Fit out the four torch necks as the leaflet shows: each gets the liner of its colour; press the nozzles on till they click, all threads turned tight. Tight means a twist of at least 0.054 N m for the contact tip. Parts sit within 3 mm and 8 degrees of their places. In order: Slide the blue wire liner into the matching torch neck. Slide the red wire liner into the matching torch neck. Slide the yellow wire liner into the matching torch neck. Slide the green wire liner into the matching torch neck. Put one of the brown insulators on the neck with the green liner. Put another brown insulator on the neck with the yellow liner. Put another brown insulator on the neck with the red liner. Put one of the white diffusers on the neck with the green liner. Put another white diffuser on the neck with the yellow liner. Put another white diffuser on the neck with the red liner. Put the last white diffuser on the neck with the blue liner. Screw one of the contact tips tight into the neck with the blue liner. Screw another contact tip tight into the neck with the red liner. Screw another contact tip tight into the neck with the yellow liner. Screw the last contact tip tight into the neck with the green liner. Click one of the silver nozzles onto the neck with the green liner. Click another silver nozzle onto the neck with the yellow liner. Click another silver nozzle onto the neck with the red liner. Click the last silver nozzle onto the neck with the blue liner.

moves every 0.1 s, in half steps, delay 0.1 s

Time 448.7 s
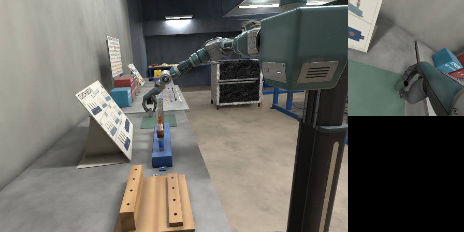C516 R459583568500600500403500526027t515525624i524567625m506567625r490540566l478540559e556497551

Rt500503500i500496500m501496500
Rt500503500i500496500m501496500
Rt500503500i500496500m500496500
Rt500503500i499495500m500495500
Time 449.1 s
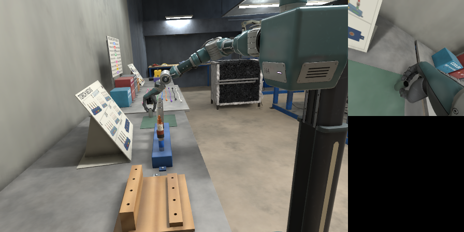C516 R459583568500600500403500526020t515528624i524563625m507562625r490540566l478540559e556497551

Ri499499499m500499499
Rt501509498i499498499m500498498r500500498l501500498
R504500497t501514496i499495498m499496497r500500497
R504496497m499495498r500500497l501500497
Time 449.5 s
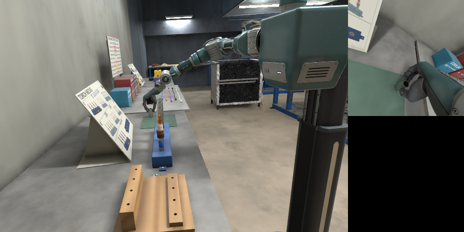C516 R459583568500600500403500526017t515530624i524562625m507562625r490540565l479540558e556497551

R505486495t501513496i499492498m500493498r500500497
R504470488r500500497l500500498
R507452467r500500497l500500498
R512438441500496500500r500500497l500500498
